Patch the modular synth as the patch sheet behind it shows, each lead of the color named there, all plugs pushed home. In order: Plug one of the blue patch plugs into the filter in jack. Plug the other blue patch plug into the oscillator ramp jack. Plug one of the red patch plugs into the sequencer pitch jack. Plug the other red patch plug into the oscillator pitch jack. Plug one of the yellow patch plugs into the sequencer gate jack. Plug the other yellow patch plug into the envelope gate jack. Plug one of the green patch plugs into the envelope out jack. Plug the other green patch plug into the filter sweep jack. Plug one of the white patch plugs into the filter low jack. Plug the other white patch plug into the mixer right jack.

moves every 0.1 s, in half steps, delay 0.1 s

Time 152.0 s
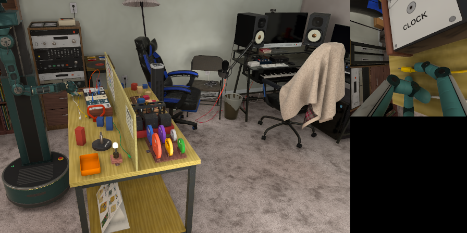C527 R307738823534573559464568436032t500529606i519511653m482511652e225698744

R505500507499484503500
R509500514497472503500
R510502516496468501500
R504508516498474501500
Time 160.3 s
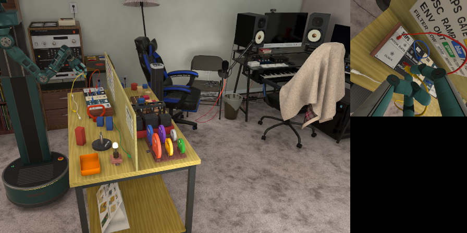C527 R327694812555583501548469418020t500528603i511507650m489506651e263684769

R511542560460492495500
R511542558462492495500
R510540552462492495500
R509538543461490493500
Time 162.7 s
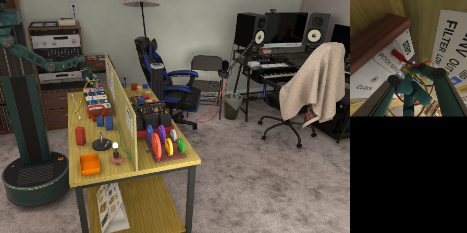C527 R346718821566566464550426455020t500528603i511507650m489506651e270669788

R502512499494500500500
R502516499494500500500
R500516500
R500514500
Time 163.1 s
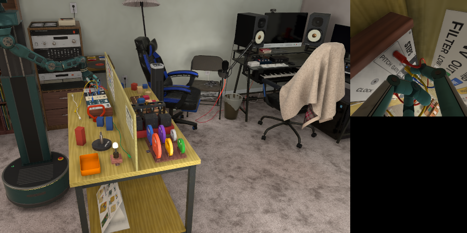C527 R346720821566565462550425458020t500528603i511507650m489506651e270667789

R500514500
hold
hold
hold
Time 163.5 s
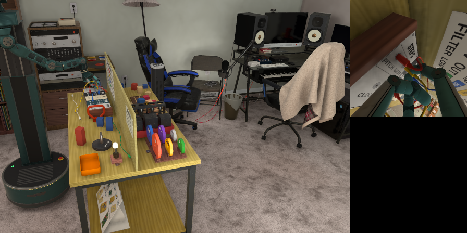C527 R346722821566565462550424458019t500528603i511507650m489506651e271666789

hold
hold
Ri506504499m494504499
Rt500500501
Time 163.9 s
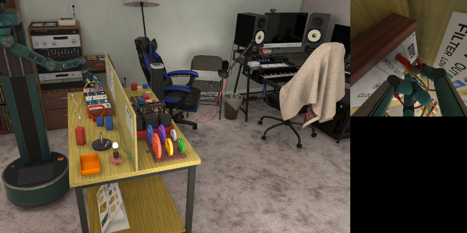C527 R346722821566565462550424458020t500528603i511507650m489506651e271666789

Ri506504499m494504499
Rt500501502i506503501m494504501
Rt500501502i502501502m498501502
Rt500501502i499500502m500500502
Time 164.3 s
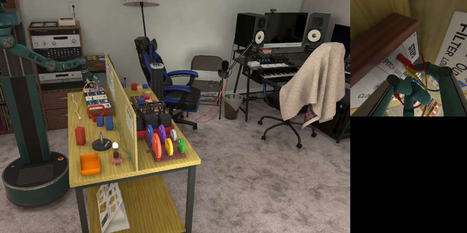C527 R346723821566565462550424458031t500529605i519511649m481511650e271667789

Ri498499502
Rt500500501m502499501
hold
hold
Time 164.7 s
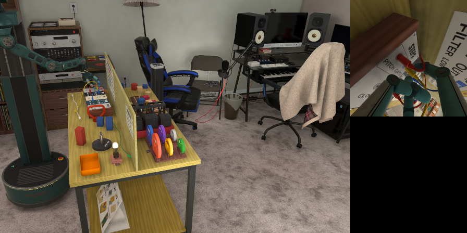C527 R346723821566565462550424458030t500530606i518510652m482510652e271667789

Ri500500501
hold
R500496500
R500488500
R501484502
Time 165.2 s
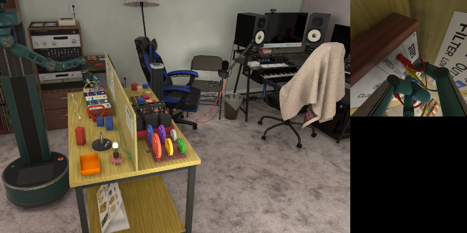C527 R346723821566565462550424458030t500530607i518510653m483510652e271666789

R503484501
R503486501
hold
hold
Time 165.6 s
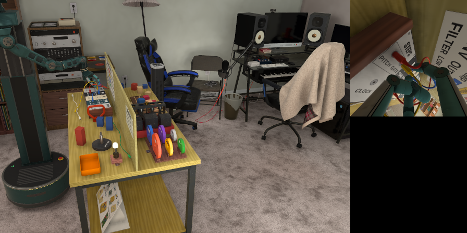C527 R347720821566565462550424458030t500529607i518510653m483510652e271666789

hold
Ri493496500m506496500
Ri486492493m514492493
Ri486492493m514492493
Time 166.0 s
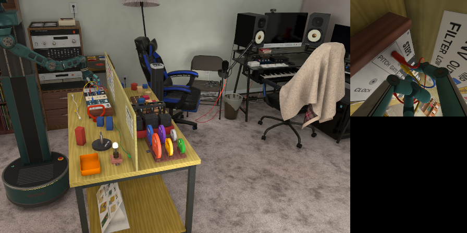C527 R347719821566565462550424458028t500530607i516509653m484509653e271666789

Ri487492492m513492492
Ri487492491m513492491
hold
hold
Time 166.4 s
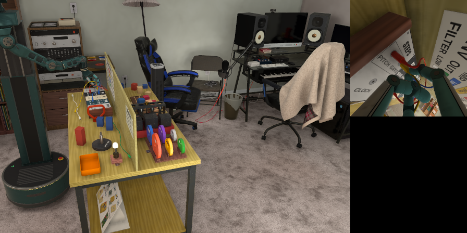C527 R347719821566565461550424458017t500529607i509505650m491505650e271666789

hold
Rt500499497
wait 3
R498506501
R498512501
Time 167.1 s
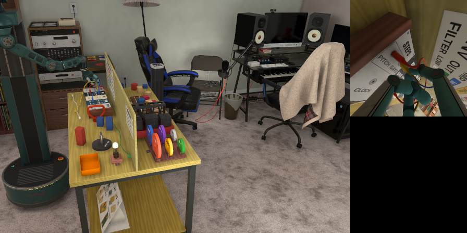C527 R347719821566565462550424458016t500528604i509505650m491505649e271666789

R497518499
R499522498
R499528498
R499532498t500501501
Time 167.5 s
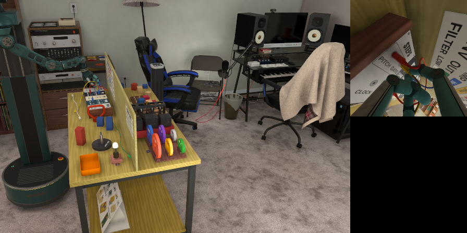C527 R347720821567564462549424458016t500528604i509505649m491505649e271666790

R497536499t500500499
R497540499
hold
hold
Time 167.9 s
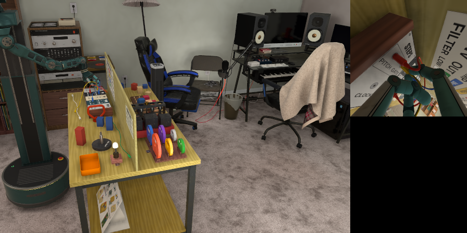C527 R347722821567563461548423458017t500529603i509505649m490506648e271665790

hold
hold
hold
R496518499
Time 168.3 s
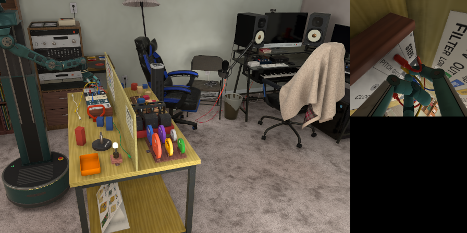C527 R347722821567563461548423458017t500528603i508505649m490506648e271665790

R496506499
R497500499
R498496501
R496494501t500500499
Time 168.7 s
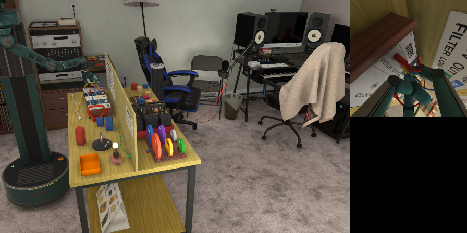C527 R347722821566565461550424458016t500528603i508505649m490506649e271666789

hold
R498498501
Rt500500501i490494493
hold
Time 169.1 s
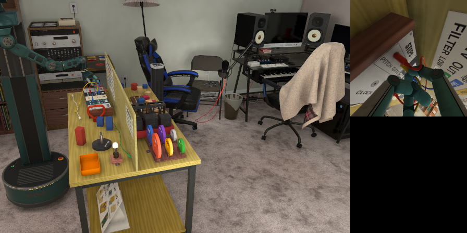C527 R347721821566565461550424458014t500528602i507504648m491505649e271666789

Rt500501502
Rt500501502i506504499m494504499
Rt500501502
Ri506504499
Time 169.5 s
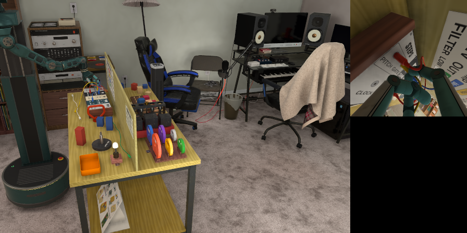C527 R347721821566565462550424458017t500529605i509505647m490506648e271666789

Rt500499498i509505502m491505501
Ri508505504m493504503
Ri505503504m496502504
Ri502501503m500500503
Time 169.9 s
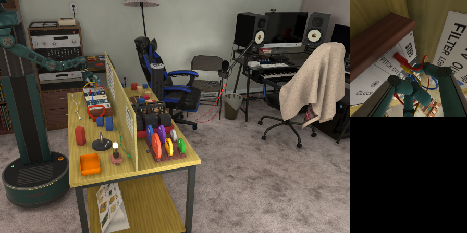C527 R347721821566565462550424458031t500529603i518510650m481511650e271666789

Ri500500502m501500502
Rt500500501
Rt500501502
hold
Rt500501502
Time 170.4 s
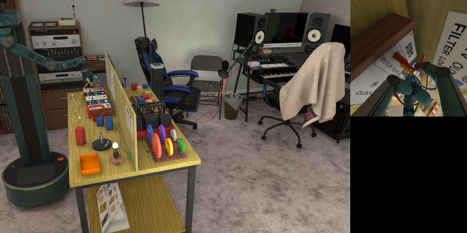C527 R347721821566565462550424458032t500529604i519511652m481511652e271666789

Rt500500502
R494492502
R483478511
R466464519
R455458527
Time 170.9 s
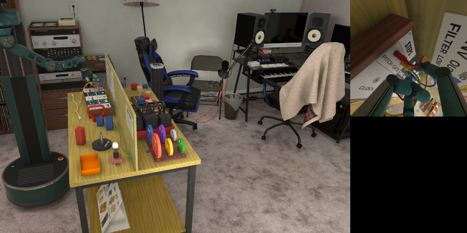C527 R345718822566565462550424458032t500529607i519511652m481511652e270667789

R451462529
R455474527
R466486519
R482494509
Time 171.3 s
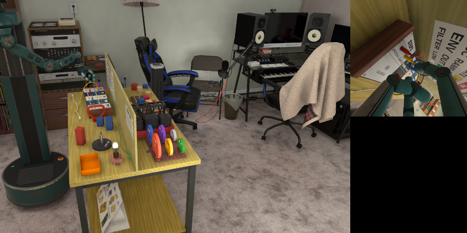C527 R335711828566565462550424458032t500529607i519511652m481511652e265669792

hold
hold
hold
R500496500
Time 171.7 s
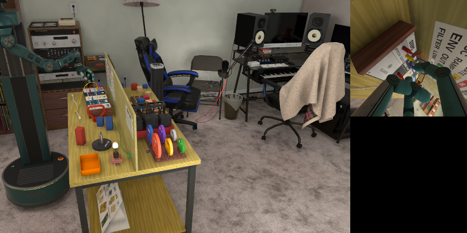C527 R334711828566565462550424458032t500529607i519511652m481511652e264669792

R500484500e500484500
R500468500e500468500
R500462500e500458500
R500470500e500468500
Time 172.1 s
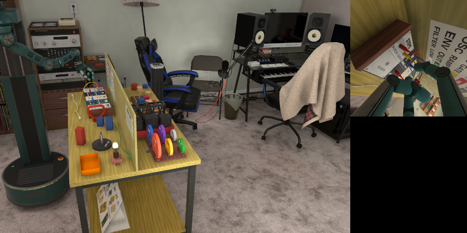C527 R334707828566565462550424458032t500529607i519511652m481511652e264666792

Re500484500
R500496500
hold
hold
hold
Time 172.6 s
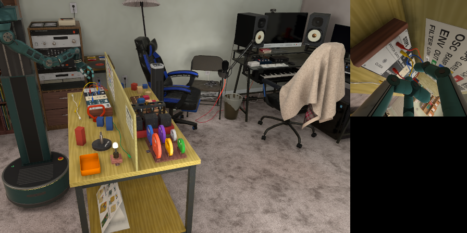C527 R334704828566565462550424458032t500529607i519511652m481511652e264662792

R509494478495492498500
R520490455487482494500
R527488435481474494500
R531486427476472494500
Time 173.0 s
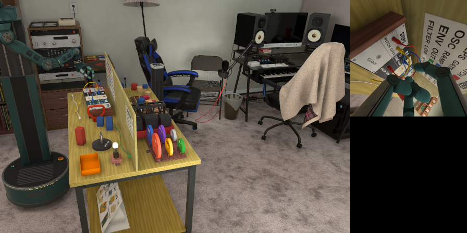C527 R336702823570561464551421467032t500529607i519511652m481511652e263665789

R530484425475470494500
R528486426473470497500
R526488431472470500500
R525490433472472500500
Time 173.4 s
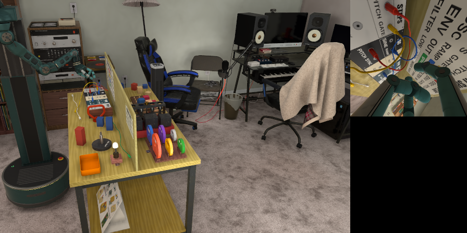C527 R343699808579553470554416492032t500529607i519511652m481511652e262672780

R521494435472472500500
R518496438471472502500
R515496441470472505500
R512498445470474507500
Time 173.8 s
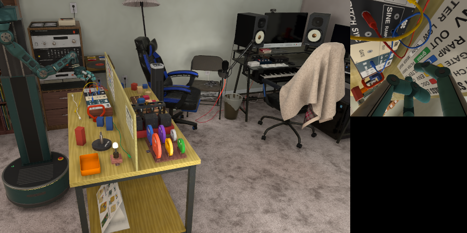C527 R347698795584549477553418520032t500529607i519511652m481511652e260676773

R509504448471474508500
R506506451472476510500
R502508454471476513500
R501508457471476515500
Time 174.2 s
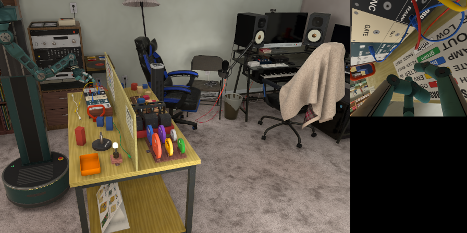C527 R349699784585550482552428546032t500529607i519511652m481511652e259679767

R498512458472476517500
R494514460472478517500
R489518464470478517500
R488518466471480519500
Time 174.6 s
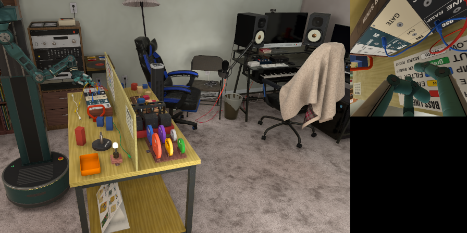C527 R348701776581556486550446567032t500529607i519511652m481511652e257681764

R486520467473480520500
R485522469473480520500
R481524471473480520500
R477526472474480522500
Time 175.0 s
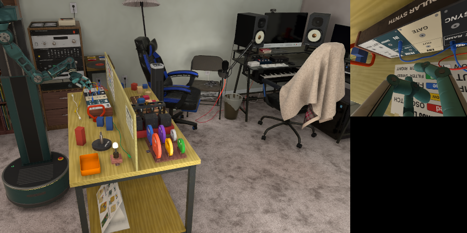C527 R345706769575565485545468583032t500529607i519511652m481511652e256682761

R475526473474480522500
R476526475472482523500
R474528475472482523500
R473528478475480524500
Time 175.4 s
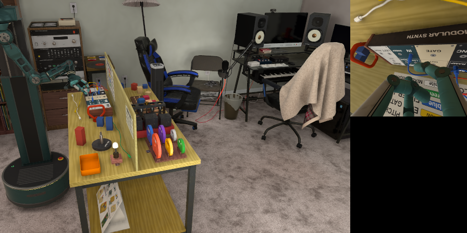C527 R340711763566573482536491593032t500529607i519511652m481511652e253684759

R470530477475480524500
R470530477475482524500
R471528479474482522500
R472526481474482522500
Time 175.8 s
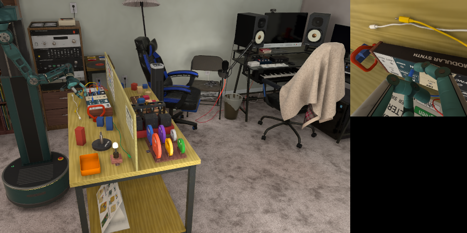C527 R334718759555580476522513597032t500529607i519511652m481511652e250685757

R472526481475482524500
R474524482475482524500
R475524484472480523500
R477522483472480523500
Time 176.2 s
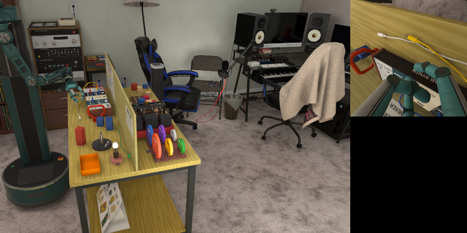C527 R328723754545583468506534594032t500529607i519511652m481511652e246686756

R479518484472482523500
R482518485472484523500
R485516488472484523500
R488514491474484522500
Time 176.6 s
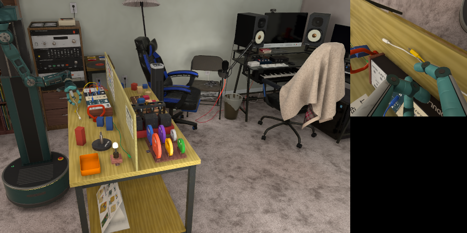C527 R323727751536582456487551585032t500529607i519511652m481511652e244687756

R492510495475486520500
R494508496477488519500
R497506497480490516500
R499504498485492512500
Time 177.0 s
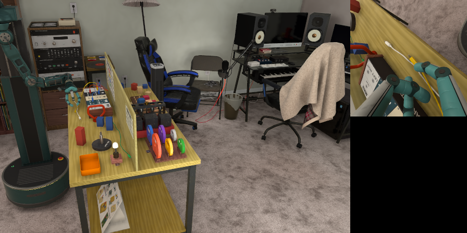C527 R321729749529578445471562573032t500529607i519511652m481511652e245687757

hold
hold
R505512485500516500500
R511524471503530501500
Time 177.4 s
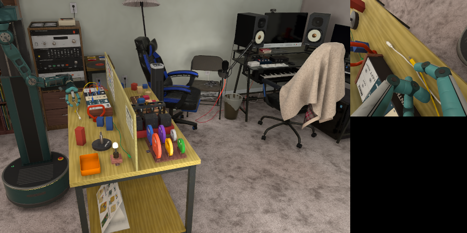C527 R321730749528577442467564569032t500529607i519511652m481511652e246686758

R513530472503532501500
R508528482503526501500
R503524490
R496518495500506500500
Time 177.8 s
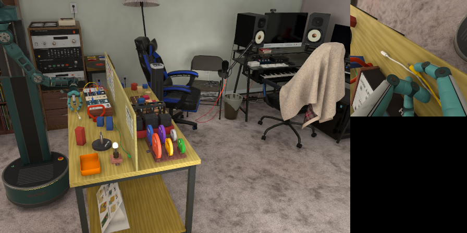C527 R323736744515578439482563575032t500529607i519511652m481511652e256682761

R489510498
R483502500
R477502502
R475502503
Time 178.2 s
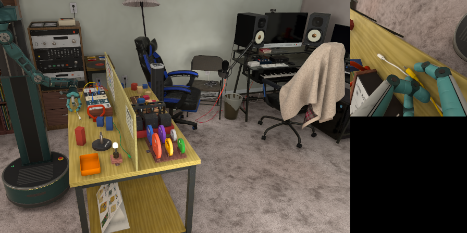C527 R321737743514577438483563575032t500529607i519511652m481511652e256682761

R474504503
R475504503
R484504502
hold
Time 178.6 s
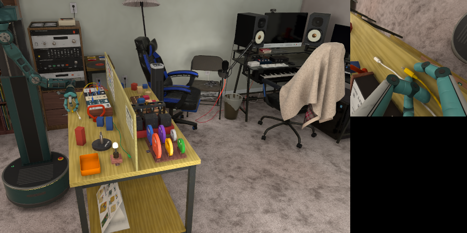C527 R316738744514577438482563575032t500529607i519511652m481511652e251684760

hold
hold
R506504500504496499500
R511506500506494500500
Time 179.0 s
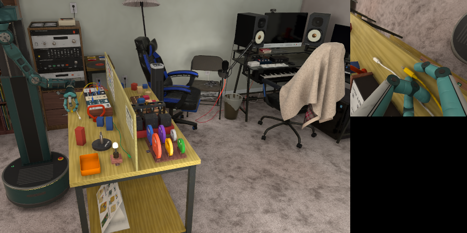C527 R316738744514577438482563575032t500529607i519511652m481511652e251684760

R508506499504494501500
hold
Ri502501502m497502502
Rm496502502
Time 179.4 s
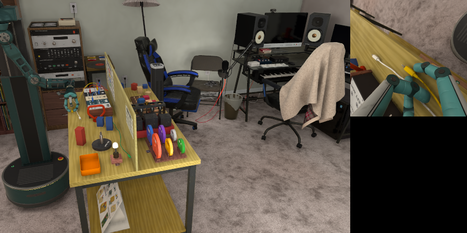C527 R317739744516579441480561576030t500529607i518510652m483510652e250685759

Ri493496501m507496501
Ri486492493m514492493
Ri488493493m512493493
Ri491495493m509495493
